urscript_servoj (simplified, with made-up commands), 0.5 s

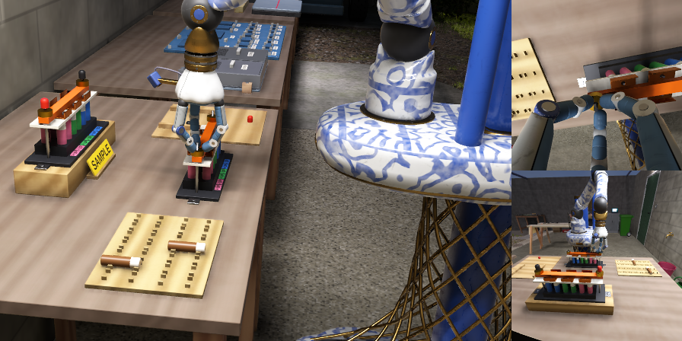R joints -65 40 -47 106 37 50 131, 455 220 108, 2 -1 -100, -65 -76 0, 12, tips 0 -13 145, 12 6 144, -10 12 145. Torso joints 592. Base. Camera 264 1389 557, 6 -92 -39, -99 -9 5
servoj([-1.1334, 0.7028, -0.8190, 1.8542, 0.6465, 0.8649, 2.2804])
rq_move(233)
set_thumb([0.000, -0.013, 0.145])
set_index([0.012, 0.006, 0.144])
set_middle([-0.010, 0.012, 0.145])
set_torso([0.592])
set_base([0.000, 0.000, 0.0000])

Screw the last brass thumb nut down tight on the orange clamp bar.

servoj([-1.1638, 0.7378, -0.8693, 1.8521, 0.7018, 0.8830, 2.4247])
rq_move(255)
set_thumb([0.000, -0.006, 0.142])
set_index([0.003, 0.002, 0.139])
set_middle([-0.001, 0.001, 0.139])
set_base([0.000, 0.000, 0.0004])
